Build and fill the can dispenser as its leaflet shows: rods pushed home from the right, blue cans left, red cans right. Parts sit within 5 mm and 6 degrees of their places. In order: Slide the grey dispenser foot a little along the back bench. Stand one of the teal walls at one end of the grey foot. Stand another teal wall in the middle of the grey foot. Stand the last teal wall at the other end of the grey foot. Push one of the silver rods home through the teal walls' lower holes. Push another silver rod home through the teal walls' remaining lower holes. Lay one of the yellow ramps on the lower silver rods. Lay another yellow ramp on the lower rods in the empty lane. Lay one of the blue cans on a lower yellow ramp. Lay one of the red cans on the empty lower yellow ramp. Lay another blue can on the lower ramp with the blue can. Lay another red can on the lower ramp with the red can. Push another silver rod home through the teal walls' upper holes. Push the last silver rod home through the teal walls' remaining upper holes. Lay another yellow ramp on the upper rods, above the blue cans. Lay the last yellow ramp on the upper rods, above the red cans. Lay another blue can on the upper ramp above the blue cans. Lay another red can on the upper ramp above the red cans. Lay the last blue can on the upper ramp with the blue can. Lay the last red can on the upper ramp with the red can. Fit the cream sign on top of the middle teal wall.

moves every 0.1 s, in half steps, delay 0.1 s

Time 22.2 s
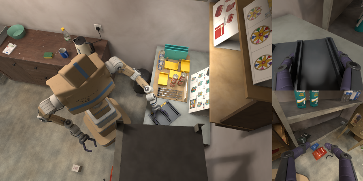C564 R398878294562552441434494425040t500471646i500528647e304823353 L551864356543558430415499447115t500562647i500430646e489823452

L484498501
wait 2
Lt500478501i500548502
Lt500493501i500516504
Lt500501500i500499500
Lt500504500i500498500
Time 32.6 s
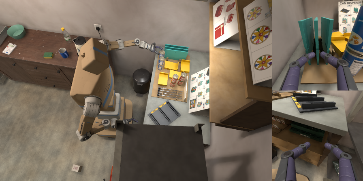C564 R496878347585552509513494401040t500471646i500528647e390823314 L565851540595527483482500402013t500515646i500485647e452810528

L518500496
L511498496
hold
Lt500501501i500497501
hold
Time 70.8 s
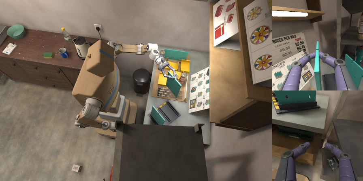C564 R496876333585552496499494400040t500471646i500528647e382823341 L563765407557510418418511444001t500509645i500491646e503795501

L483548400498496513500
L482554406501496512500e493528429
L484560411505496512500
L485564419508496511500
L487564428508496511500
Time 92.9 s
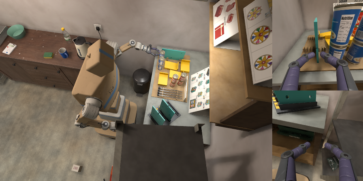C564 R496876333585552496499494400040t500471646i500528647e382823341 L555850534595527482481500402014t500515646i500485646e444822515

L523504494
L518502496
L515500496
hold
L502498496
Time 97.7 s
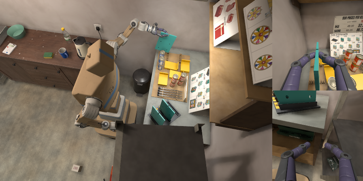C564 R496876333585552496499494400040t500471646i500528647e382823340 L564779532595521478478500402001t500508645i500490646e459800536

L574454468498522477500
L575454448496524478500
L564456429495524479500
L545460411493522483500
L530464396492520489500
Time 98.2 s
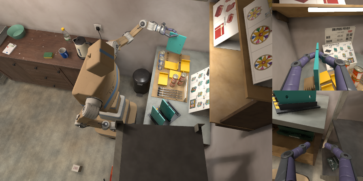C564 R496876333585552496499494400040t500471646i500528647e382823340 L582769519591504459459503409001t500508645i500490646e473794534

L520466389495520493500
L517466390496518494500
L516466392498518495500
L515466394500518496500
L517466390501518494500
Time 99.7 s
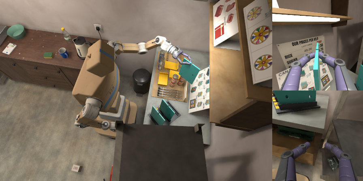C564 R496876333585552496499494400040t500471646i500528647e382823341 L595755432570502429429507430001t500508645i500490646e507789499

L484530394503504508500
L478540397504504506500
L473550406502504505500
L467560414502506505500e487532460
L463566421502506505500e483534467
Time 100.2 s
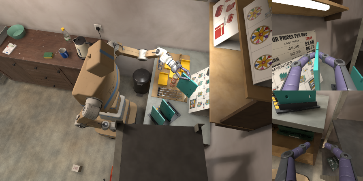C564 R496876333585552496499494400040t500471646i500528647e382823341 L590766405567509427426503433001t500508645i500490646e508793483

L458574428502506505500
L456576436502508505500
L458572445501508503500
L462568454501508503500
L470550470
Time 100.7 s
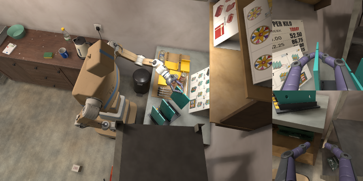C564 R496876333585552496499494400040t500471646i500528647e382823341 L580786388562513423422501438001t500508645i500490646e501804476

L479536480499504502500
L488516492499502502500
hold
L497496501
hold
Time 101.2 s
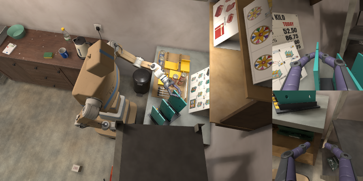C564 R496876333585552496499494400040t500471646i500528647e382823341 L577793384560514421421500439001t500508645i500490646e498808474

hold
hold
L496498503
L497498505
hold
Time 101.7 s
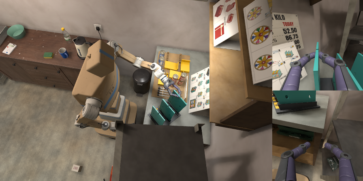C564 R496876333585552496499494400040t500471646i500528647e382823341 L577793384560514421420500439001t500508645i500490646e498808474

hold
hold
L497514501502498501500
L497532501504498502500
L497538501
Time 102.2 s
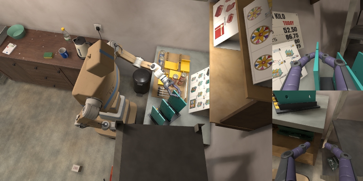C564 R496876333585552496499494400040t500471646i500528647e382823341 L577795385561515422421500439001t500508645i500490646e497808474

L498528499
L497516501
hold
hold
hold
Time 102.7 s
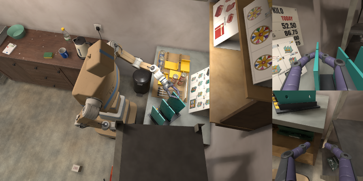C564 R496876333585552496499494400040t500471646i500528647e382823341 L577801384561516422421500439001t500508645i500490646e495811474

L498502504
L497508505
L496510509
L493506510
L492502512
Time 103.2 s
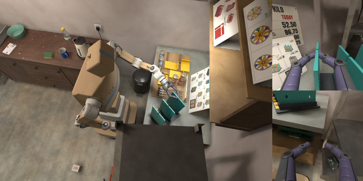C564 R496876333585552496499494400040t500471646i500528647e382823341 L577803386561516422421500439001t500508645i500490646e494811475

L490500515e498502517
L491498518
L492496516t500474485i500540470
L494496517
L492496516
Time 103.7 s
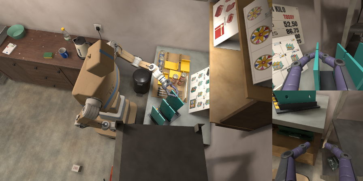C564 R496876333585552496499494400040t500471646i500528647e382823341 L575804389561516422421500439001t500508645i500490646e493813479

L491498518
L492498516
L496498509
L499500497
L506500483
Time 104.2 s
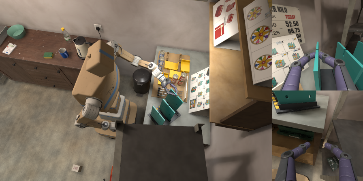C564 R496876333585552496499494400040t500471646i500528647e382823341 L574804393561516422421500439001t500508645i500490646e492814482

L512500472
L518498464
L521498463
L521498468
L516502477
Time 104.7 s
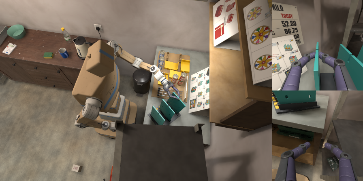C564 R496876333585552496499494400040t500471646i500528647e382823341 L579805384560516422421500439001t500508645i500490646e495811475

L504506491497498496500
L496510504496498496500
L494506508
hold
hold
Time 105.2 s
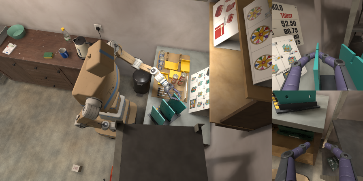C564 R496876333585552496499494400040t500471646i500528647e382823341 L580807383561513422421501438001t500508645i500490646e495811472

L497496501
L496498503498500499500
L492504507496500496500
L488510514492500494500
L487512518492500494500
L487512518494500495500
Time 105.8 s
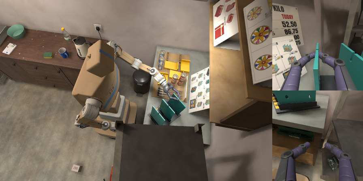C564 R496876333585552496499494400040t500471646i500528647e382823341 L579808384562509422421501438001t500508645i500490646e492813474

L489508513495500497500
L493502505
hold
L497498501
hold
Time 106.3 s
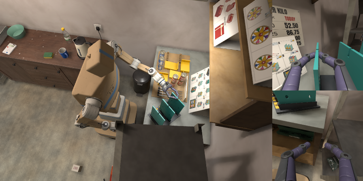C564 R496876333585552496499494400040t500471646i500528647e382823341 L577809387562505421421500438001t500508645i500490646e490816476

hold
Lt500480489i500532479
Lt500493497i500512495
Lt500501500i500499500
Lt500503500i500497500
Lt500504500i500497500
hold
Lt500502500
L497496501t500502500
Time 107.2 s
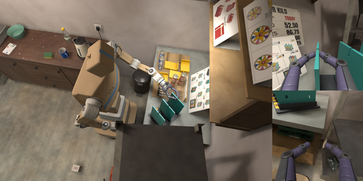C564 R496876333585552496499494400040t500471646i500528647e382823341 L577810387562505421421500438010t500513646i500486646e490816476

hold
Lt500502500i500499500
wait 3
L496490503
L496482504
L495478506
L495478506
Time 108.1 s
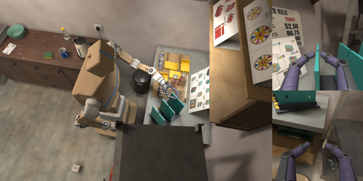C564 R496876333585552496499494400040t500471646i500528647e382823341 L576808388562505421421500438014t500516646i500485646e490816476

L490466511
L482454518503502499500e508494524
L464446527507504495500e504496540
L447444534513504488500e500496549
L450452533520506483500e507488548
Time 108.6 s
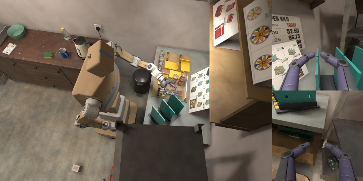C564 R496876333585552496499494400040t500471646i500528647e382823341 L571797392561506421421504439014t500516646i500485646e490815481

L462464526528508480500
L482474518530510479500
L495478511530510479500
L504484511532510480500
L507490513532508480500
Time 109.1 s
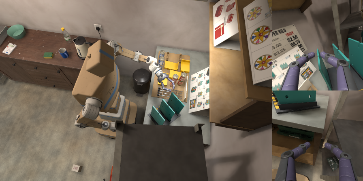C564 R496876333585552496499494400040t500471646i500528647e382823341 L565790397557516419420533450014t500516646i500485646e495809492

L509496513532508480500
L508500515533508483500
L507506521534508481500
L505512525533508483500
L501520530534508486500
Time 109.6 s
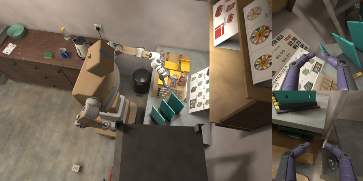C564 R496876333585552496499494400040t500471646i500528647e382823341 L567792402556530422425559469014t500516646i500485646e502799496

L497526537535508484500
L490534542534508486500
L485540548536510487500
L480546553536510487500
L479550556535508488500
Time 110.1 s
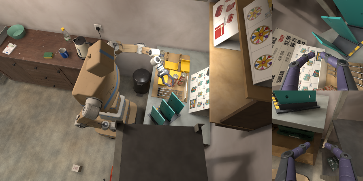C564 R496876333585552496499494400040t500471646i500528647e382823341 L566801413555546430433574496014t500516646i500485646e503794503

L477550555532508489500
L477546551529508492500
L482536540523506494500
L487524527515504496500
L491510513
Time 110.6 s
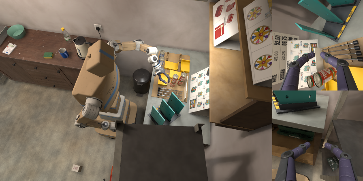C564 R496876333585552496499494400040t500471646i500528647e382823341 L561813426555557439440578519014t500516646i500485646e498793512

hold
hold
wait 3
L499498497
hold
hold
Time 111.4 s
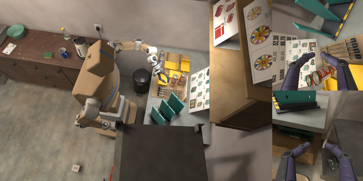C564 R496876333585552496499494400040t500471646i500528647e382823341 L561815427555558440440577521014t500516646i500485646e498793513

L496496498
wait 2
B493497500
B480491500
L492494498501500498500 B467485500
B456481500
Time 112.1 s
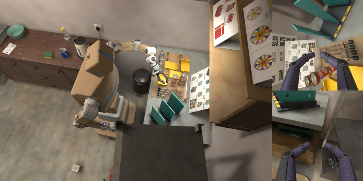C564 R491876332585552496499494400040t500471646i500528647e378823340 L556815426555558440440577521014t500516646i500485646e494793512

B449478500
B446476500
B448477500
B452479500
B462483500
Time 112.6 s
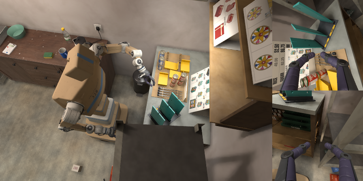C564 R462876325585552496499494400040t500471646i500528647e350823333 L526814419555558440441578521014t500516646i500485646e466793506

B474488500
B488495500
B497498493
B500496481
B500492467
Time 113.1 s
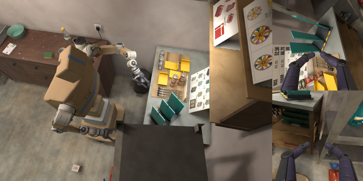C564 R451876321585552495497494400040t500471646i500528647e338823330 L518815415554558439441578522014t500516646i500485646e455793502

B500489454
B499487443
B499485434
B499483427
B499482423
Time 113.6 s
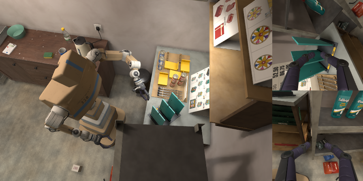C564 R433876303583552478478494403040t500471646i500528647e325823333 L516815382541558430446578533014t500516646i500485646e470793482

B498482422
B498483426
B499484430
B499486439
B499488450
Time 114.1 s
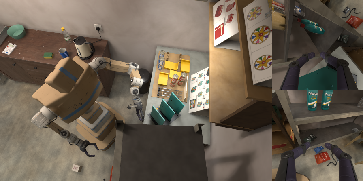C564 R402876284574552457453494412040t500471646i500528647e306823343 L503815338521558422457578546014t500516646i500485646e486793447

B499491464
B500495476
hold
hold
hold
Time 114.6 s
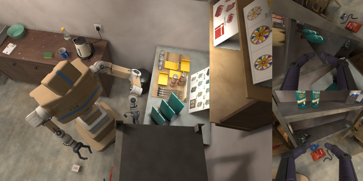C564 R390876280569552450445494417040t500471646i500528647e299823348 L496815324514558420462578550014t500516646i500485646e490793430

hold
hold
L502512519505502494500
L508530542513504488500
L515546564519506480500
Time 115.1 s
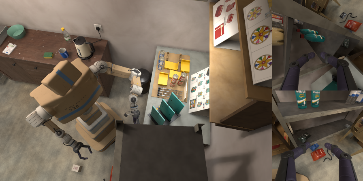C564 R391876280569552450445494417040t500471646i500528647e299823348 L497817326515560421464577552014t500516646i500485646e490793431

L516556575522508478500
L521562584526510475500
L521562587526510475500
L524560586529508474500
L528558588529508474500
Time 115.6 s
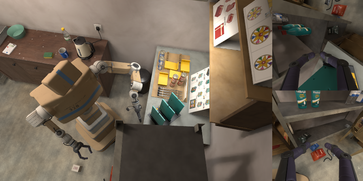C564 R391876280569552450445494417040t500471646i500528647e299823348 L503833348523572434485570570014t500516646i500485646e489792446

L531552585530510477500
L538548584530510477500
L545544581532508476500
L548538578531508478500
L553530573531508478500
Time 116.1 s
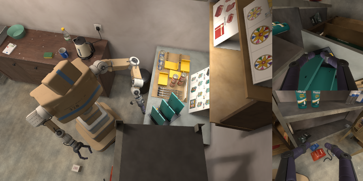C564 R391876280569552450445494417040t500471646i500528647e299823348 L513847370535581453505549587014t500516646i500485646e487788457

L559522570533506479500
L565516566535506479500
L567510563534506481500
L569506559535506484500
L572500556538504483500
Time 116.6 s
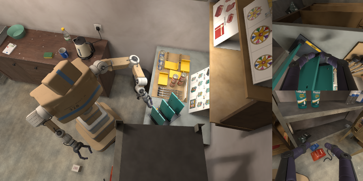C564 R391876280569552450445494417040t500471646i500528647e299823348 L531853389547584474517520597014t500516646i500485646e487785460

L570498553537502485500
L569494550538502487500
L563494547537500489500
L563492545538500490500
L557494538538498492500
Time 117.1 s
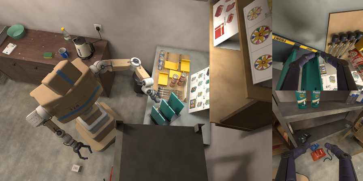C564 R391876280569552450445494417040t500471646i500528647e299823348 L550853403556583501520485597014t500516646i500485646e490785453

L547494530532496494500
L533494519524496496500
L520494510517498497500
L509494504
hold
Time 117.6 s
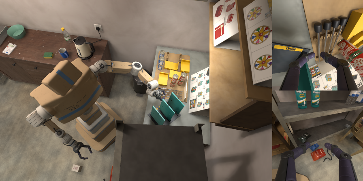C564 R391876280569552450445494417040t500471646i500528647e299823348 L560852410558579521518463591014t500516646i500485646e493785442

hold
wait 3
L495496497
hold
L496496498
hold
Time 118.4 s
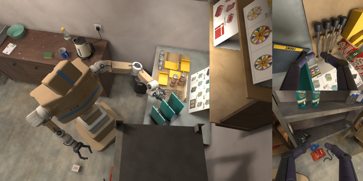C564 R391876280569552450445494417040t500471646i500528647e299823348 L560852409558579521518463591014t500516646i500485646e493785442

hold
L506508505500498500500
L514520512
L517524515
L514522512
L513520509
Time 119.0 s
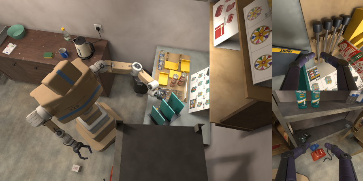C564 R391876280569552450445494417040t500471646i500528647e299823348 L563856411558579522517463591014t500516646i500485646e492786441

L511518505
L508514506
L506510505
L504504504
hold
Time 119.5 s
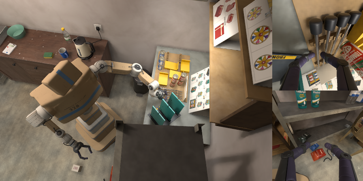C564 R391876280569552450445494417040t500471646i500528647e299823348 L567861413558579522517463591014t500516646i500485646e492787440

hold
hold
L496496500t500496500i500504500
L493496501
Lt500496500i500504500
Lt500496500i500505500
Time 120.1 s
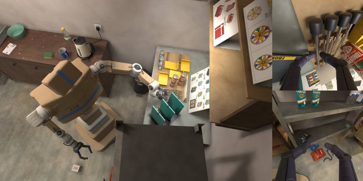C564 R391876280569552450445494417040t500471646i500528647e299823348 L567862413558579521517463591008t500513646i500488646e492787440

Lt500496500i500505500
Lt500499499i500503498
Lt500496498i500508496
Lt500494497i500509495
hold
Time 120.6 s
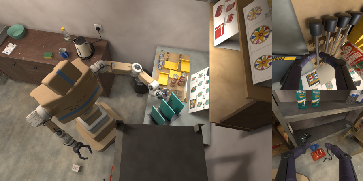C564 R391876280569552450445494417040t500471646i500528647e299823348 L566862413558579521517463591004t500511646i500490646e492787440

L496492498
L496478500i500508497
L497462501
L497450501
L498448499
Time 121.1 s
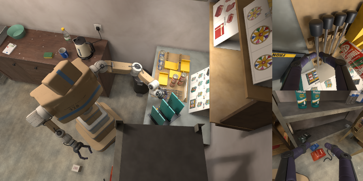C564 R391876280569552450445494417040t500471646i500528647e299823348 L566858413558579521517463591004t500510646i500490646e492786442

L498456499
L497466501
L497480501
hold
hold
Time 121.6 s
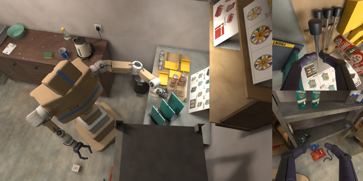C564 R391876280569552450445494417040t500471646i500528647e299823348 L566849413558579521517463591004t500510646i500490646e493783443

hold
L489496508494502499500t500490496i500514494
L478496518484506496500t500487494i500519491
L467494530476508495500
L461492534470510494500i500519491
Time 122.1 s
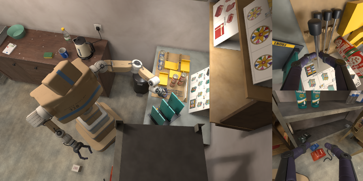C564 R391876280569552450445494417040t500471646i500528647e299823348 L565849415559579516518467593002t500510645i500490646e492782449

L453490535467512495500
L445486533465512498500
L430476528464506504500
L416466521466498510500
L412462505474488516500
